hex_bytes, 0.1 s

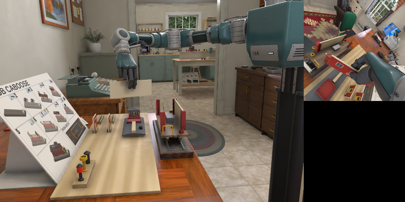R -91 156 948, 0 100 -2, 34 -2 -94, 0, tips 15 39 124, 25 53 125, 6 53 124, -9 40 59, -20 38 54. Base. Camera 358, -1 23 97, 100 3 0

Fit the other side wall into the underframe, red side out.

8428CD7F57F6800654FF8800800800800800800800800800800800800800800800800800800
